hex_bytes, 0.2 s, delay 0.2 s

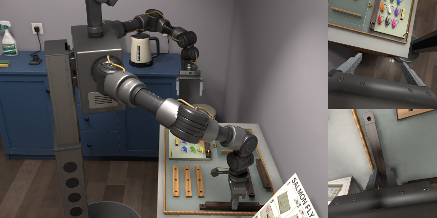R 281 996 1069, 0 100 0, 1 0 100, 21. L 147 877 1767, 0 90 -44, -100 0 0, 110. Base. Camera 1850, 1 48 88, 100 -1 0

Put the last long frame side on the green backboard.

81D841727801804847FF9800800800800800800000800800800
